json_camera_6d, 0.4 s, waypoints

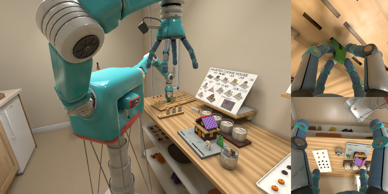R 78 -99 467, 5 94 33, 35 -33 88, 126, tips 0 -73 123, 72 0 123, 0 72 123, -72 0 123. L 237 9 1531, 5 94 33, 51 26 -82, 36, tips 0 24 123, 21 0 125, 0 -25 123, -20 0 125. Base. Camera 598, -5 -94 -33
{"right": {"position": [0.078, -0.099, 0.467], "rotation": [-0.934, -0.076, 0.349, 0.354, -0.328, 0.876], "gripper": 0.126, "thumb": [0.000, -0.073, 0.123], "index": [0.072, 0.000, 0.123], "middle": [0.000, 0.072, 0.123], "ring": [-0.072, 0.000, 0.123]}, "left": {"position": [0.237, 0.009, 1.531], "rotation": [0.858, -0.212, 0.468, 0.512, 0.263, -0.818], "gripper": 0.036, "thumb": [0.000, 0.024, 0.123], "index": [0.021, 0.000, 0.125], "middle": [0.000, -0.025, 0.123], "ring": [-0.020, 0.000, 0.125]}, "base": [0.000, 0.000, 0.000]}

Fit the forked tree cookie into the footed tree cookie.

{"right": {"position": [0.078, -0.099, 0.467], "rotation": [-0.934, -0.077, 0.349, 0.354, -0.328, 0.876], "gripper": 0.126, "thumb": [0.000, -0.073, 0.123], "index": [0.072, 0.000, 0.123], "middle": [0.000, 0.072, 0.123], "ring": [-0.072, 0.000, 0.123]}, "left": {"position": [0.237, 0.004, 1.529], "rotation": [0.858, -0.212, 0.468, 0.512, 0.263, -0.818], "gripper": 0.036, "thumb": [0.000, 0.024, 0.123], "index": [0.015, 0.000, 0.123], "middle": [0.000, -0.024, 0.124], "ring": [-0.014, 0.000, 0.124]}, "base": [0.000, 0.000, 0.000]}
